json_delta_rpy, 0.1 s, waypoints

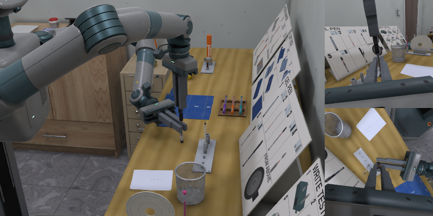R 603 10 191, 0 -1 -100, -63 78 0, 13. L 604 9 102, 63 -78 -2, -78 -63 1, 10. Base. Camera 688 -1250 828, -10 88 -46, 99 9 -4

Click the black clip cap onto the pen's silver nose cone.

{"right": {"position": {"x": -0.1, "y": 0.3, "z": 6.6}, "rotation": {"roll": 0.0, "pitch": 0.1, "yaw": 0.0}, "grip": 0.05}, "left": {"position": {"x": 0.5, "y": -0.2, "z": 4.5}, "rotation": {"roll": -0.7, "pitch": -0.2, "yaw": 0.1}, "grip": 0.00}, "base": {"forward": 0.1, "left": 0.1, "turn_left": 0.0}}
